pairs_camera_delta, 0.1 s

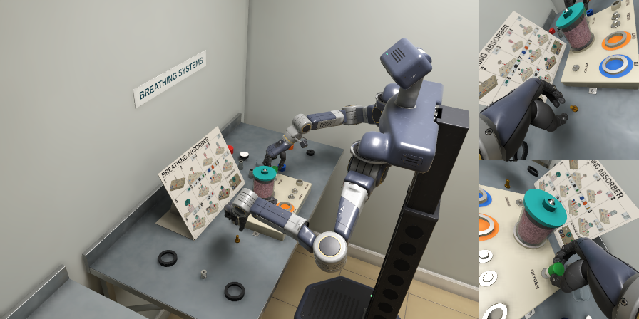R 156 41 1742, -2 83 55, -97 11 -21, 22, tips 14 27 124, 24 62 125, 7 65 125, -10 42 56, -22 42 51. L 1 241 1432, -3 83 56, 24 55 -80, 20, tips 15 -30 124, 24 -64 125, 6 -64 125, -10 -40 66, -21 -39 59. Base. Camera 1928, 3 -83 -56

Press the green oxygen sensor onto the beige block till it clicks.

R: position x=+1 y=+2 z=+1 rotation rx=+0.2 ry=-0.6 rz=+0.9 grip=-15 thumb thumb_x=+3 thumb_y=+20 thumb_z=-6 index index_x=-2 index_y=-9 index_z=-3 middle middle_x=-1 middle_y=-10 middle_z=-4 ring ring_x=-1 ring_y=+1 ring_z=+0 little little_x=+0 little_y=+0 little_z=+0 | L: position x=+0 y=+0 z=+0 grip=-1 thumb thumb_x=+0 thumb_y=+0 thumb_z=+0 index index_x=+0 index_y=+0 index_z=+0 middle middle_x=+0 middle_y=+0 middle_z=+0 ring ring_x=+0 ring_y=+0 ring_z=+0 little little_x=+0 little_y=+0 little_z=+1 | base forward=+0 left=+0 turn_left=+0.0
